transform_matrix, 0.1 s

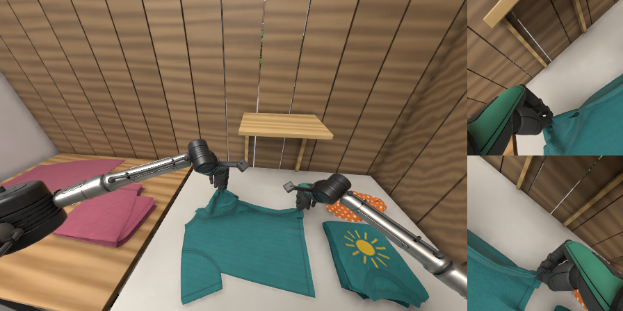R 560 -170 863, 0 1 -100, 100 1 0, 0, tips 15 42 124, 22 53 126, 5 51 125, -12 47 122, -28 49 109. L 538 120 947, -1 1 -100, -100 9 1, 0, tips 15 -43 125, 22 -53 126, 2 -47 125, -13 -47 122, -28 -49 110. Base. Camera 135 14 1344, 83 13 -54, 15 -99 -1
right matrix: -0.006 1.000 -0.005 0.560 1.000 0.006 0.011 -0.170 0.011 -0.005 -1.000 0.863; gripper: 0.000; thumb: 0.015 0.042 0.124; index: 0.022 0.053 0.126; middle: 0.005 0.051 0.125; ring: -0.012 0.047 0.122; little: -0.028 0.049 0.109
left matrix: -0.089 -0.996 -0.008 0.538 -0.996 0.089 0.005 0.120 -0.005 0.008 -1.000 0.947; gripper: 0.000; thumb: 0.015 -0.043 0.125; index: 0.022 -0.053 0.126; middle: 0.002 -0.047 0.125; ring: -0.013 -0.047 0.122; little: -0.028 -0.049 0.110
base: 0.000 0.000 0.000

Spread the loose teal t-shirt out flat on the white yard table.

right matrix: -0.006 1.000 0.002 0.575 1.000 0.006 0.007 -0.170 0.007 0.002 -1.000 0.861; thumb: 0.021 0.081 0.102; index: 0.019 0.029 0.115; middle: 0.005 0.040 0.120; ring: -0.012 0.048 0.122; little: -0.028 0.050 0.109
left matrix: -0.072 -0.997 0.001 0.577 -0.997 0.072 0.007 0.123 -0.007 0.000 -1.000 0.944; thumb: 0.021 -0.081 0.102; index: 0.018 -0.028 0.114; middle: 0.005 -0.037 0.119
base: 0.000 0.000 -0.001
